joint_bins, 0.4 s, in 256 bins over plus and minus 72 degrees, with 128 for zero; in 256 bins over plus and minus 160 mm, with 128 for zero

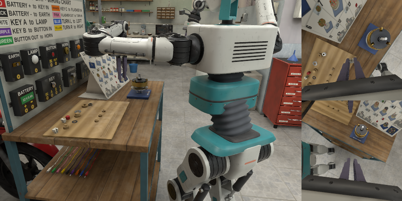R joints 149 18 -132 101 -28 57 -28, 422 -26 1089, 7 28 -96, 97 -23 1, 14. L joints 94 62 -83 101 94 -100 45, 451 330 966, 0 0 -100, 9 -100 0, 17. Torso joints 334. Base. Camera -633 664 1264, 85 -40 -36, -42 -91 1

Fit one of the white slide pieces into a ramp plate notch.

128 128 128 128 128 128 128 27 133 98 126 101 129 126 126 19 127 128 128 128
